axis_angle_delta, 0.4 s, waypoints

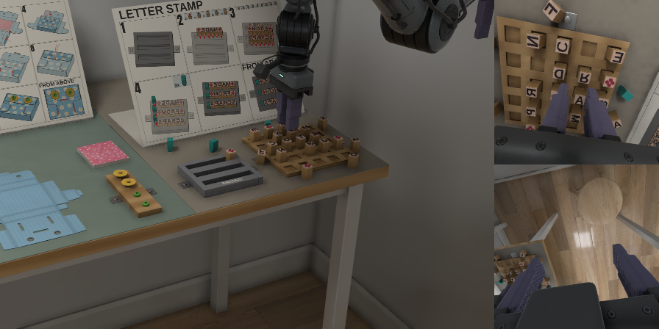R 617 -31 317, 0 0 -100, 0 -100 0, 94. L 375 291 64, 0 0 -100, 0 100 0, 24. Base. Camera -544 -1035 794, 47 75 -46, 86 -50 5

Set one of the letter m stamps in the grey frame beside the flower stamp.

right position: 0.0 0.0 0.0
left position: 4.6 0.7 -0.8; rotation: 0.97 0.11 0.20 0.2
base: 0.0 0.0 0.0
